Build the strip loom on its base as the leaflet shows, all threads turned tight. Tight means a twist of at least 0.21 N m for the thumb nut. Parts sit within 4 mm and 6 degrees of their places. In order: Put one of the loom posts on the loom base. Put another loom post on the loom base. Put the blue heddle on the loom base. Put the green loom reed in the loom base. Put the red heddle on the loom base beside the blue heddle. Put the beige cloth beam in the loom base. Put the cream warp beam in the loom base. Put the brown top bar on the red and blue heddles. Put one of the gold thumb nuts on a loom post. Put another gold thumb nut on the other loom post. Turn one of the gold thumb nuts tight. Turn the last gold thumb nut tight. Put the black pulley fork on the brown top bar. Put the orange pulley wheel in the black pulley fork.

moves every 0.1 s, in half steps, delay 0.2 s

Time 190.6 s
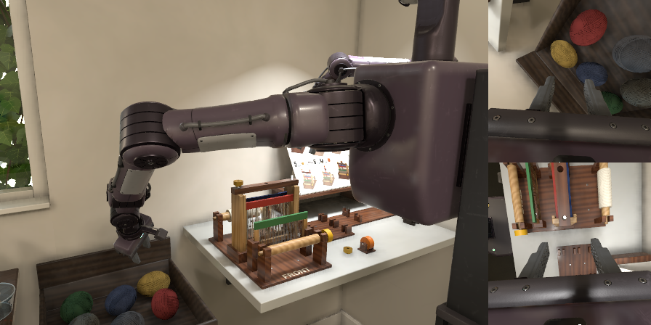C512 R549553539466594491451491587060e645489525 L425619487497580559463554425042e463520393

R512526498502502496490 L521478516499504497504
R521554496501502492500 L541458531498508495500
R530576496502502490500 L555444544494510493500
R537588494502504490500 L564438549492512492500
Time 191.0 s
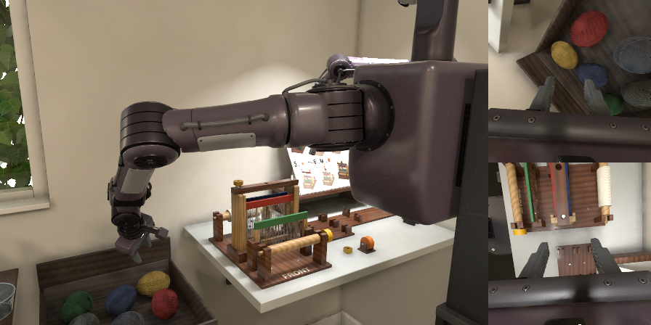C512 R550557540469595491451492587060e645490525 L428616491500581559462555425042e462518394

R542592490503504488500 L568432549492514494500
R543592486503502488500 L568432545492516494500e500468539
R545588482503502488500 L569430541492516494500
R546586479504502486500 L571430537489514495500
